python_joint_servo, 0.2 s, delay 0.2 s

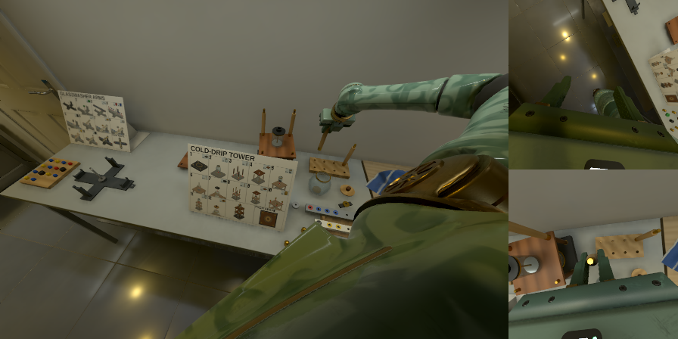R joints 18 96 -39 94 84 -56 71, 393 -647 262, 35 -32 -88, -66 -75 0, 17. L joints 111 90 -73 129 143 -125 83, 335 393 501, 37 0 -93, -1 -100 0, 78. Torso joints 456. Base. Head -36 49. Camera 95 -46 691, 53 -39 -75, -59 -80 0
right.servo_j([0.323, 1.678, -0.682, 1.643, 1.468, -0.973, 1.235])
right.gripper.move(0.017)
left.servo_j([1.944, 1.570, -1.279, 2.256, 2.491, -2.185, 1.452])
left.gripper.move(0.078)
torso.move(0.456)
base.move(0.000, 0.000, 0.000)
head.move(-0.635, 0.852)

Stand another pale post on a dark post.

right.servo_j([0.445, 1.649, -0.579, 1.821, 1.570, -1.189, 1.132])
right.gripper.move(0.000)
left.servo_j([1.944, 1.570, -1.278, 2.255, 2.492, -2.185, 1.451])
